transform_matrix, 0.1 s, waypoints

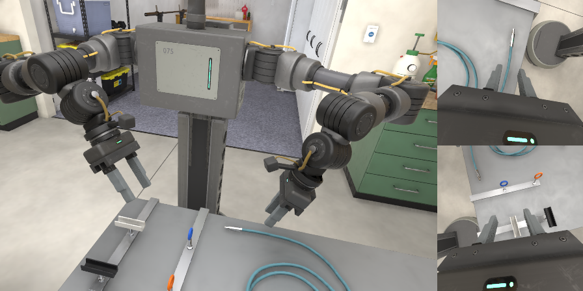R 556 34 136, 16 58 -80, 99 -5 16, 56. L 471 331 66, 1 -38 -93, -100 -3 0, 34. Camera 977 284 514, -86 -16 -48, -22 97 7
right matrix: -0.051 0.986 0.160 0.556 0.810 -0.053 0.584 0.034 0.584 0.159 -0.796 0.136; gripper: 0.056
left matrix: 0.028 -1.000 0.013 0.471 -0.925 -0.031 -0.380 0.331 0.380 -0.001 -0.925 0.066; gripper: 0.034

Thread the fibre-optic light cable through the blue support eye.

right matrix: -0.047 0.987 0.154 0.557 0.807 -0.054 0.588 0.033 0.589 0.152 -0.794 0.134
left matrix: 0.041 -0.999 0.021 0.471 -0.924 -0.046 -0.381 0.331 0.381 -0.004 -0.924 0.060; gripper: 0.027
